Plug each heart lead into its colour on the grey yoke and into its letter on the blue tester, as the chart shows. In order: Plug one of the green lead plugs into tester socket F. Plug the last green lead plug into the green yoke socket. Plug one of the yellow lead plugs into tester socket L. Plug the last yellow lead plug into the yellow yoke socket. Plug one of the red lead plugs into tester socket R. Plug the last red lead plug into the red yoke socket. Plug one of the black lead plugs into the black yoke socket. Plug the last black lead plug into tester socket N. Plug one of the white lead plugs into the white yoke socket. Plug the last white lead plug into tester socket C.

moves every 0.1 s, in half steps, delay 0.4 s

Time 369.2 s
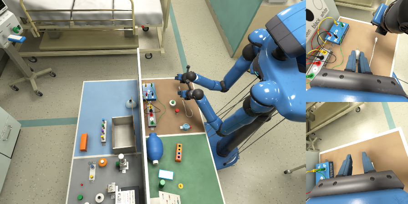C556 R569814516476576560597523509032e658797487 L564793461463574556592522531013e636798390

R510510492508500493500 L461536419475486503500
R504506494 L469532433480490504500
R501502497501500497500 L478524451486494501500
L490514474492496501500
L496504491
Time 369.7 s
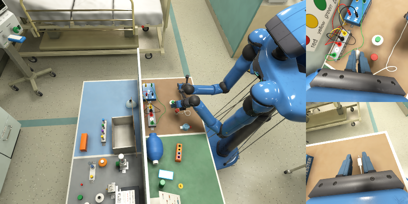C556 R575822509489565575599502513032e659797484 L550800436453582532586535537013e636798388

hold
hold
hold
R502520499500502500500
R501540497
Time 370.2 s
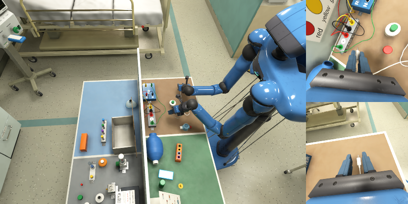C556 R576823508490564576599500514032e658797484 L546804427450584522584540537013e637798387

R501544497500502500500
R502538499
R500528500
R500520500
hold
R500504500
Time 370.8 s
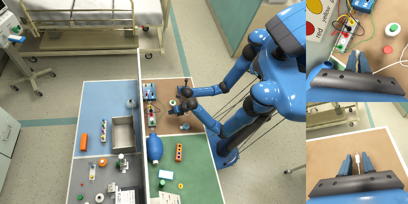C556 R576831508491564576599500512032e658797484 L546804427450584522584540537013e637798387

R500504500498500501500
hold
R500504500498500501468
hold
hold
hold
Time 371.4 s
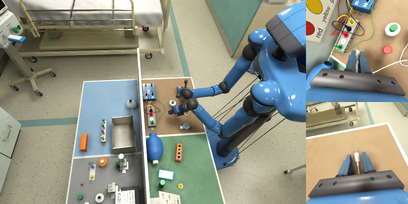C556 R576834508491564576599500512032e658797484 L546804427450584522584540537013e637798387

hold
hold
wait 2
R496504500500500500500
hold
R498504501
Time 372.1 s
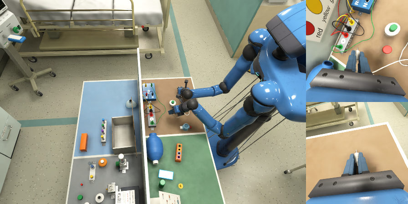C556 R576834508491564576599500512013e659797484 L547804427450584522584540537013e637798387

hold
hold
R498482501498500501500 L510486498493494505500
R500458500497500503500 L521470498485488510500
R509436501493502514500 L532456498478484515500
R518420502488504524500 L539446495474480521500
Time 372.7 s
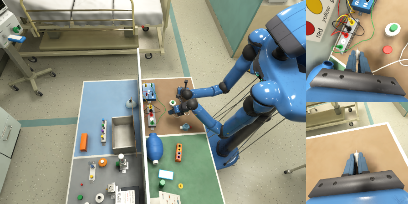C556 R576834508491564577599500511013e658797484 L546804427450584522584540537013e637798387

R525408503483506533500 L546438492470478527500
R526404507481508538500 L550434491464480529500
R523404515481510540500 L546436490461486531500
R515402522482514542500 L540438493458492530500
R502402527485518543500 L531442492455502522500
